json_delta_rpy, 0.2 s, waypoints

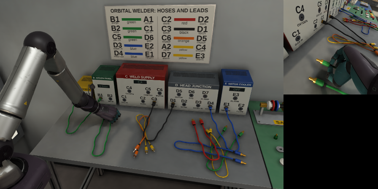R 605 -158 15, 41 4 -91, 9 -100 0, 0, tips 18 35 106, 19 55 107, 6 43 68, -10 40 60, -21 40 54. Base. Camera -316 -541 761, 83 19 -53, 20 -98 -5

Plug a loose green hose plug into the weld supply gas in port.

{"arm": {"position": {"x": 0.0, "y": -0.3, "z": 4.3}, "thumb": {"thumb_x": 0.0, "thumb_y": 2.1, "thumb_z": -1.1}, "index": {"index_x": 0.0, "index_y": -2.0, "index_z": -1.2}, "middle": {"middle_x": 0.0, "middle_y": 1.0, "middle_z": 0.0}, "ring": {"ring_x": -0.1, "ring_y": 0.7, "ring_z": -0.7}, "little": {"little_x": 0.7, "little_y": 0.0, "little_z": 0.0}}, "base": {"forward": -0.2, "left": 0.0, "turn_left": 0.0}}
